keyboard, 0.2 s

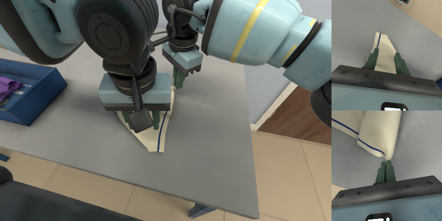R 38 312 347, -1 100 1, -51 -1 86, 2. L -48 281 184, 0 100 0, -100 0 0, 42. Base. Head 14 52. Camera 366, 0 79 62, 100 0 0

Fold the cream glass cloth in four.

R> d3 f1 w7 e3 x1 L> d15 f7 s6
